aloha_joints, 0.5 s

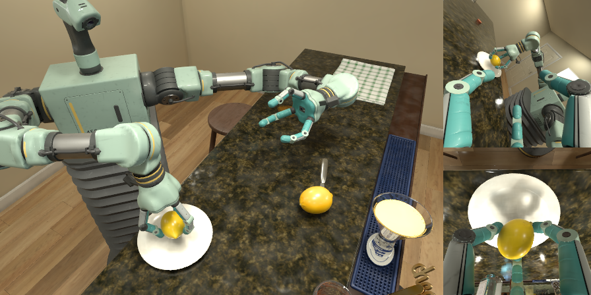R joints 109 -8 -95 70 -103 95 124, 503 169 1168, 12 15 -98, -26 96 12, 53, tips 0 -35 146, 30 18 146, -29 17 146. L joints -28 84 46 80 -47 109 -115, 371 457 1310, 27 -96 -6, -9 -8 99, 86, tips 0 51 146, 44 -25 146, -44 -25 146. Torso joints 454. Camera 915 199 1741, -74 16 -65, 25 97 -4
[-0.490, 1.463, 0.801, 1.400, -0.827, 1.907, -2.008, 0.60, 0.000, 0.051, 0.146, 0.044, -0.025, 0.146, -0.044, -0.025, 0.146, 1.905, -0.138, -1.659, 1.218, -1.796, 1.651, 2.170, 0.38, 0.000, -0.035, 0.146, 0.030, 0.018, 0.146, -0.029, 0.017, 0.146, 0.454]

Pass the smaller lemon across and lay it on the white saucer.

[-0.490, 1.462, 0.802, 1.400, -0.828, 1.909, -2.008, 0.61, 0.000, 0.051, 0.146, 0.044, -0.026, 0.146, -0.044, -0.026, 0.146, 1.877, -0.133, -1.669, 1.243, -1.813, 1.623, 2.200, 0.27, 0.000, -0.019, 0.141, 0.012, 0.004, 0.140, -0.013, 0.005, 0.140, 0.454]
